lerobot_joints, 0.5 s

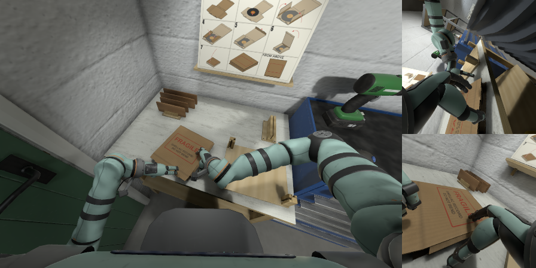R joints 64 34 -94 120 32 -86 143, 365 18 40, 5 33 -94, 99 9 9, 81, tips 13 -11 103, 18 86 105, 3 90 105. L joints -7 19 -4 129 94 -98 -38, 308 140 61, 27 -25 -93, -5 96 -27, 53, tips 13 -5 105, 18 -70 105, 4 -71 105. Torso joints 293. Base. Head 1 49. Camera 108 2 594, 60 1 -80, 2 -100 0
{"right_j1.pos": 63.8, "right_j2.pos": 34.2, "right_j3.pos": -93.6, "right_j4.pos": 120.4, "right_j5.pos": 32.1, "right_j6.pos": -86.3, "right_j7.pos": 143.1, "right_grip.pos": 100, "right_thumb_x.pos": 12.9, "right_thumb_y.pos": -10.8, "right_thumb_z.pos": 103.1, "right_index_x.pos": 17.7, "right_index_y.pos": 85.8, "right_index_z.pos": 105.3, "right_middle_x.pos": 3.4, "right_middle_y.pos": 90.2, "right_middle_z.pos": 105.1, "left_j1.pos": -6.5, "left_j2.pos": 19.2, "left_j3.pos": -4.3, "left_j4.pos": 129.2, "left_j5.pos": 93.8, "left_j6.pos": -97.7, "left_j7.pos": -38.1, "left_grip.pos": 65, "left_thumb_x.pos": 12.8, "left_thumb_y.pos": -5.2, "left_thumb_z.pos": 104.7, "left_index_x.pos": 17.8, "left_index_y.pos": -69.9, "left_index_z.pos": 105.1, "left_middle_x.pos": 3.6, "left_middle_y.pos": -70.6, "left_middle_z.pos": 105.1, "t1.pos": 293.4, "forward.pos": 0.0, "left.pos": 0.0, "turn_left.pos": 0.0, "pan.pos": 1.0, "tilt.pos": 48.7}

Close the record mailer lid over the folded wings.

{"right_j1.pos": 63.9, "right_j2.pos": 34.3, "right_j3.pos": -93.6, "right_j4.pos": 120.3, "right_j5.pos": 32.4, "right_j6.pos": -86.2, "right_j7.pos": 143.1, "right_grip.pos": 100, "right_thumb_x.pos": 12.7, "right_thumb_y.pos": -10.2, "right_thumb_z.pos": 103.8, "right_index_x.pos": 18.0, "right_index_y.pos": 89.2, "right_index_z.pos": 103.8, "right_middle_x.pos": 2.2, "right_middle_y.pos": 89.0, "right_middle_z.pos": 105.4, "left_j1.pos": -9.5, "left_j2.pos": 11.6, "left_j3.pos": -4.5, "left_j4.pos": 129.2, "left_j5.pos": 81.1, "left_j6.pos": -84.8, "left_j7.pos": -33.4, "left_grip.pos": 63, "left_thumb_x.pos": 12.8, "left_thumb_y.pos": -8.2, "left_thumb_z.pos": 103.9, "left_index_x.pos": 17.8, "left_index_y.pos": -70.3, "left_index_z.pos": 105.1, "left_middle_x.pos": 3.6, "left_middle_y.pos": -71.0, "left_middle_z.pos": 105.1, "t1.pos": 293.0, "forward.pos": -0.1, "left.pos": -0.1, "turn_left.pos": 0.0, "pan.pos": 1.1, "tilt.pos": 48.6}
